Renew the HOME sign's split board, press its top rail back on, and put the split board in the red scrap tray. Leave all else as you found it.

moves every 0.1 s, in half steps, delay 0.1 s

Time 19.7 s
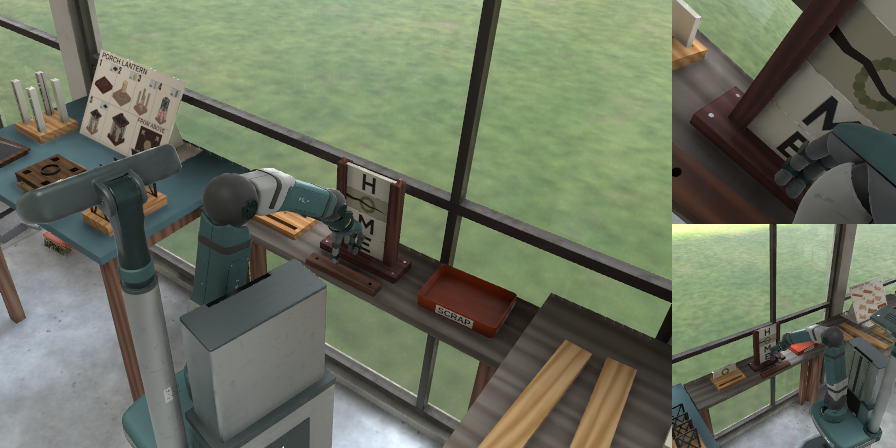C537 R515760566494600496561507579054t516511625i521581626m504580625e456667478

R501382504503498497500i500498500m500499500
R503382505503498497500t500506500i500495500m500498500
R501382504503500497500t499501500i500499500m500501500
R503382503503500497500i500501500m500501500
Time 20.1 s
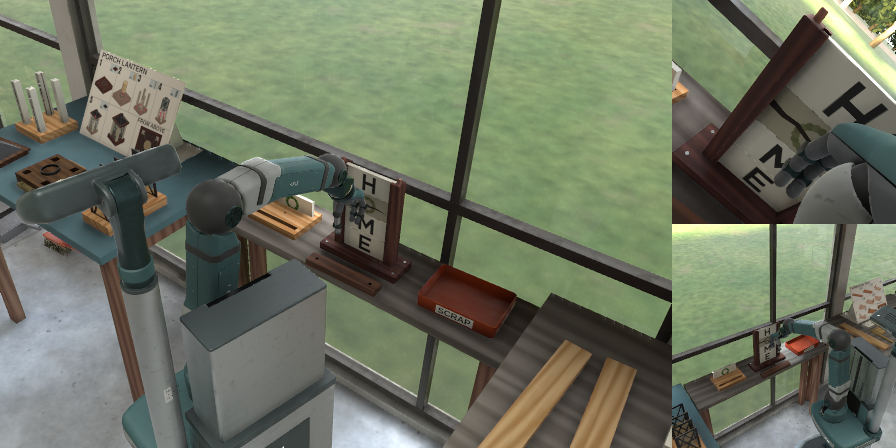C537 R516736567496600498561504579048t516515624i521577626m504578625e452666472

R504384508503500497500
R518394523503500497500t500499500
R532408542
R550442565501500498500
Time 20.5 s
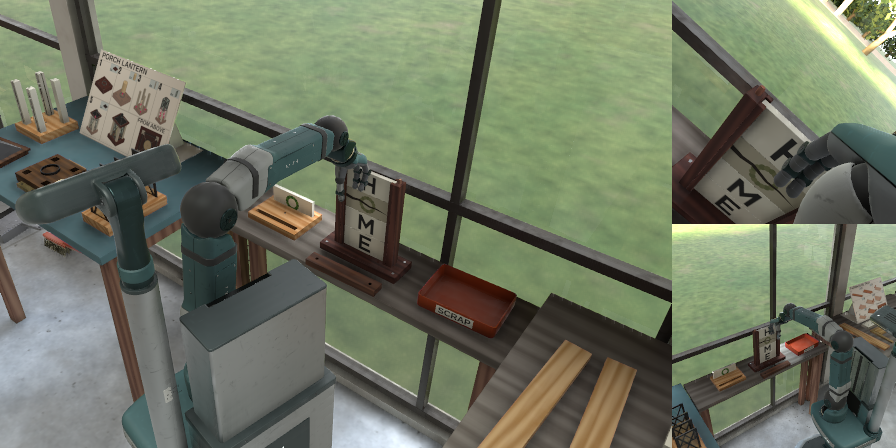C537 R518713570498600501561501579050t515514624i521579626m504580625e454666475

R558474578
R552498570
R540504551
R521504526
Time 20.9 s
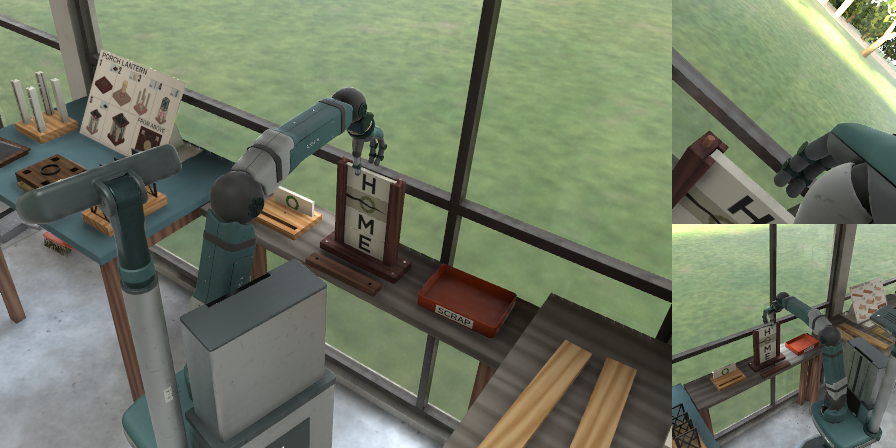C537 R529707584498600500561501579050t515514624i521579626m504580625e464670489

hold
hold
hold
R499516502t500506500i500494500m500494500
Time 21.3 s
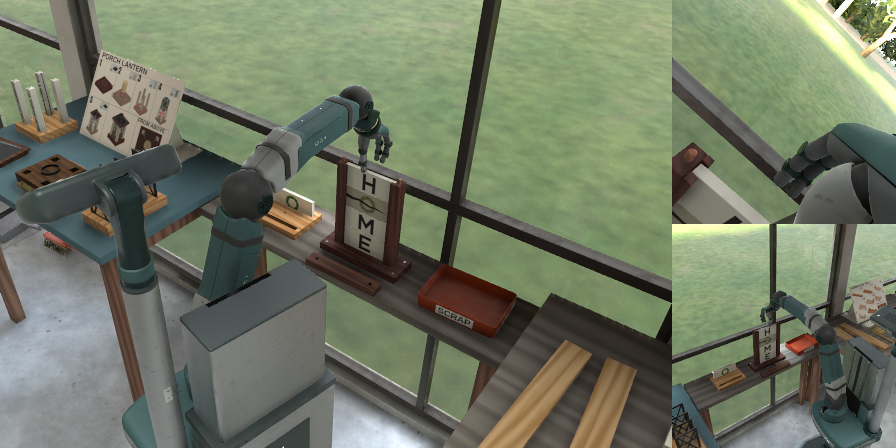C537 R530708586499600501561500579050t515514624i521579626m504580625e465671490

R499534502t500512500i500488500m500488500
R500546500t500512500m500488500
R500546500t500503500i500498500m500499500
R500544500t500502500i500497500m500497500
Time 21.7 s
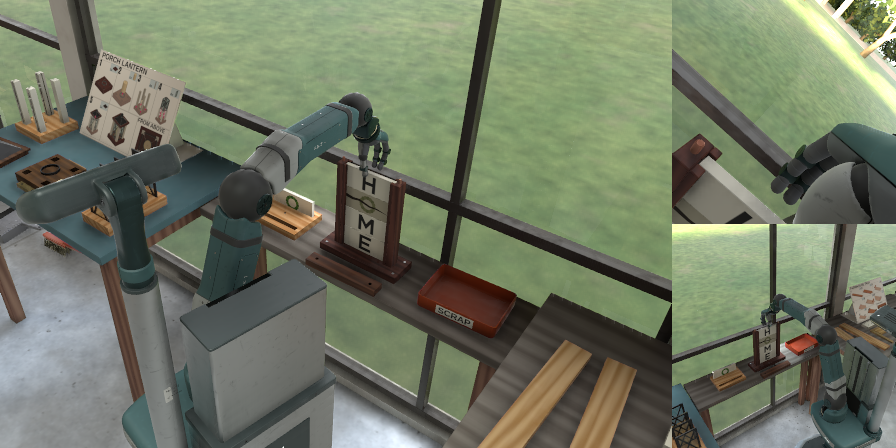C537 R530715586499600501561500579029t515525624i521569626m504568625e464670489

R500538500i500497500m500499500
R501522498t501505499i500493499m500496499
Rt500502500i500498500m500499500
R500500500t500505499i500497499m500498500
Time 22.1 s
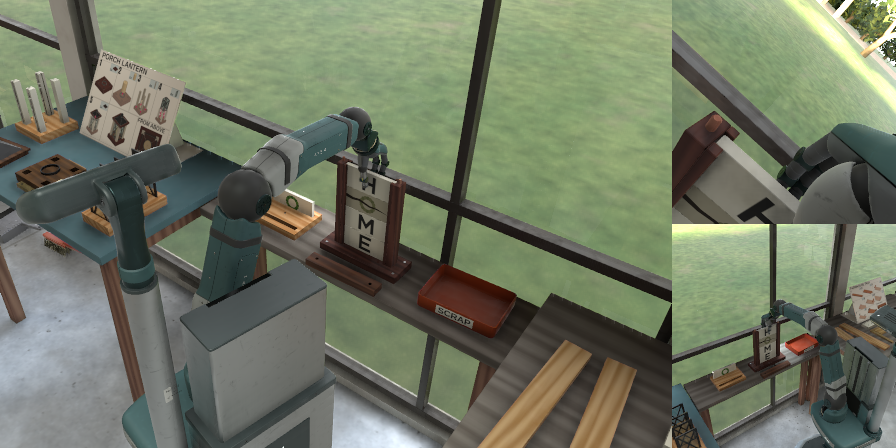C537 R530721586499600501561500579024t515527624i521565625m505567625e464670489

Rt500500501i500502500m500500501
Rt500499500i500502500
hold
Rt500504500i501497500m499496500
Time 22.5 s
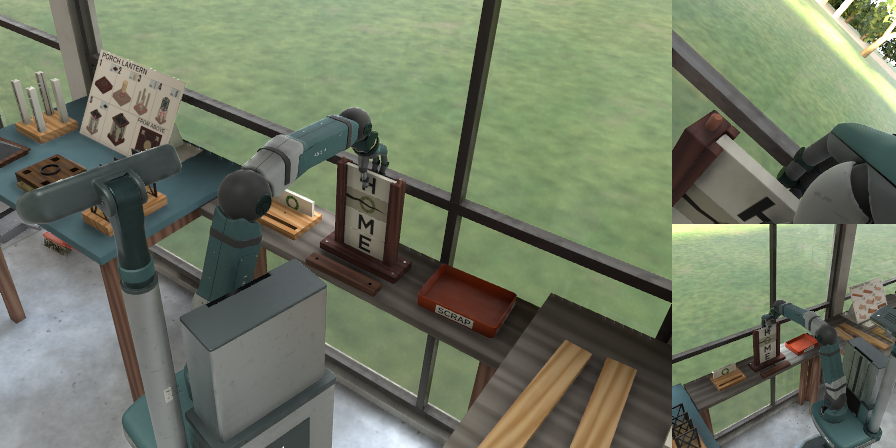C537 R530721586499600501561500579024t515527624i521566625m505567626e464670489

Rt499504501i501497500
hold
Rt500505500i500497500m500496499
Rt501507499m500495499
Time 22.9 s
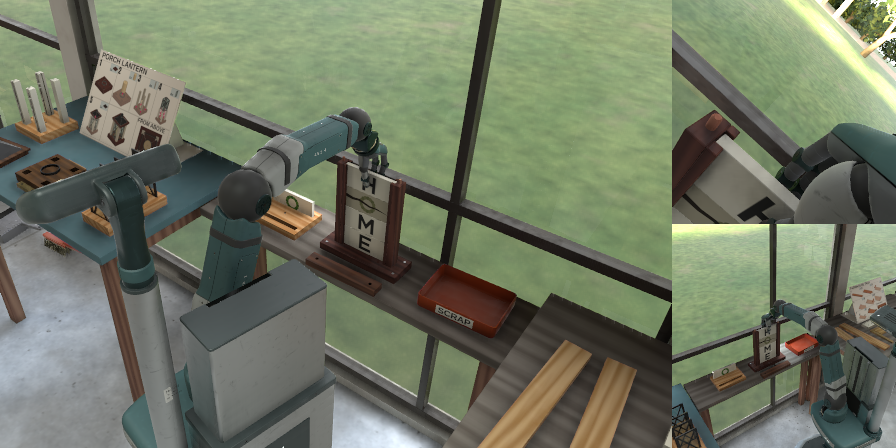C537 R530721586499600501561500579016t515531625i522563625m504562625e464670489

Rt501507499i500497500
Rt501507499i499497500m500496499
Rt501508498m501495498
Rt501509497i499497499
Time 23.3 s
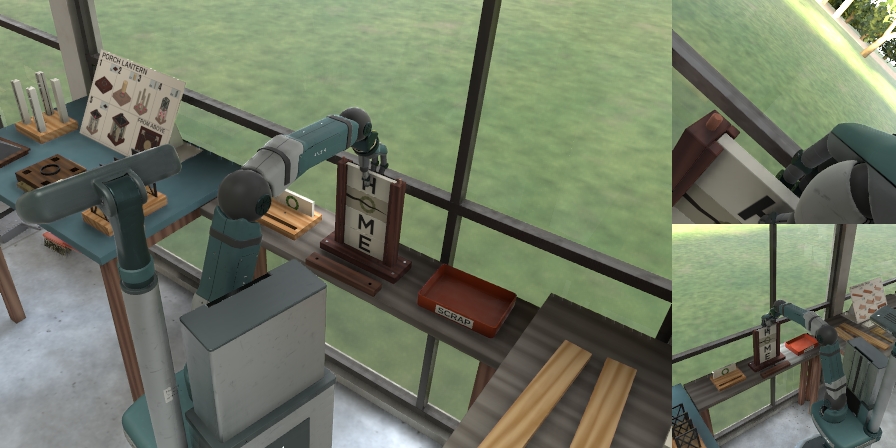C537 R530721586499600501561500579009t515536625i521560625m504559625e464670489

Rt500509497i500496499
hold
Rt499509497
hold
R500488500
R500464500
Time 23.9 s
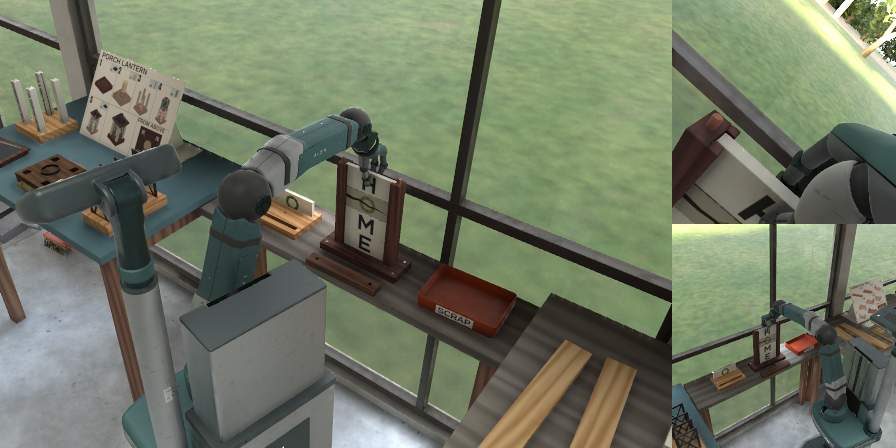C537 R530721586499600501561500579008t515536624i522559625m504559625e464670489

R500442500
R500430500
R500428500
R498428499
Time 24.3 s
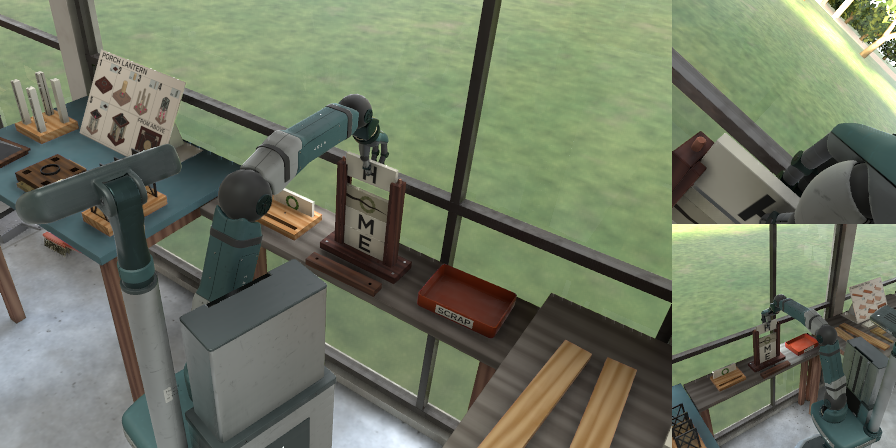C537 R530709586499600501561500579008t515536624i522559625m504559625e465671490

R489438488
R473456466
R463476452
R463492452
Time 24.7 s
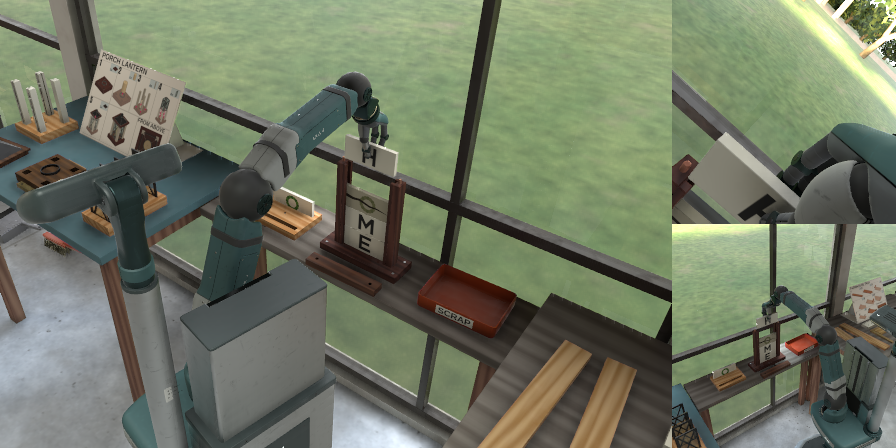C537 R527698582499600501561500579008t515536624i522559625m504559625e462669485

R475502468500500500500
R488502485
hold
R500500500
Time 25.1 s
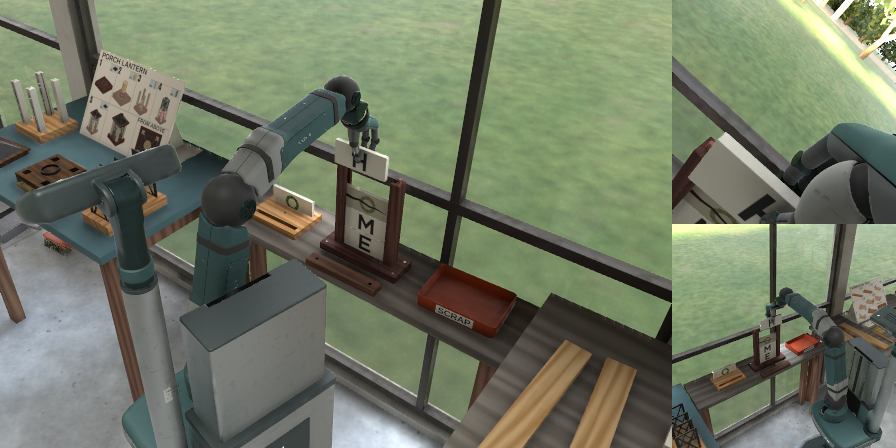C537 R523698576499600501561500579008t515536624i522559625m504559625e458667481

hold
B503500500
B511500500
B524500500
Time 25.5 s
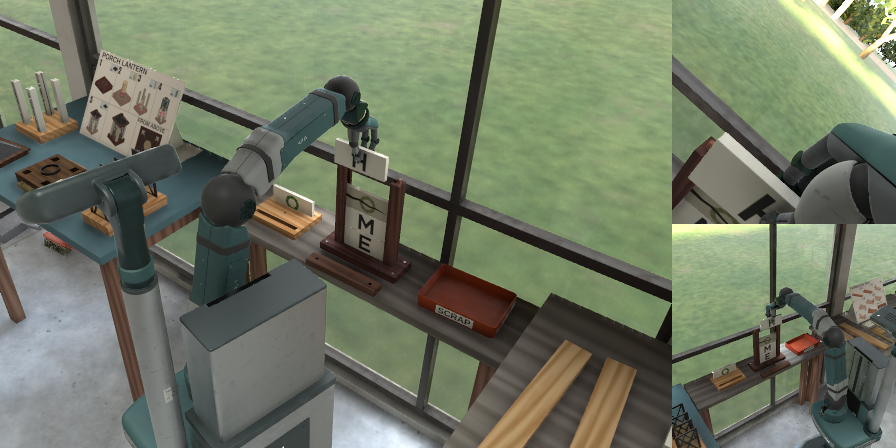C537 R522698576499600501561500579008t515536624i522559625m504559625e457667482

B537500500
B549500500
B557500500
B564500501
